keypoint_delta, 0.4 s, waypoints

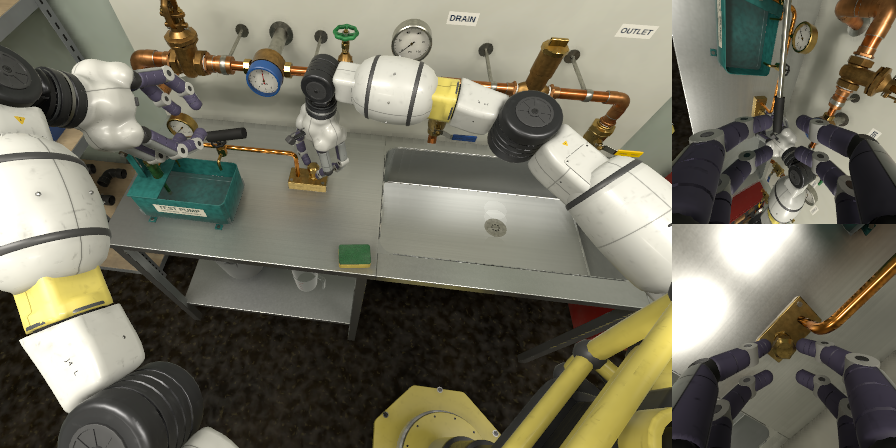R -47 875 778, -4 99 9, -61 -10 79, 40, tips 29 -33 234, 29 33 234, -29 33 234, -29 -32 234. L -327 536 594, 36 71 61, -14 -60 79, 38, tips 29 32 234, 29 -31 234, -29 -31 234, -29 31 234. Camera 965, 0 85 53, 100 -1 0

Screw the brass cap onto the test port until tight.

R498500506486498524505503473t500517495i500476492m500477493r500523493 L500500500500497504501502497t500500500i500500500m500500500r500500500
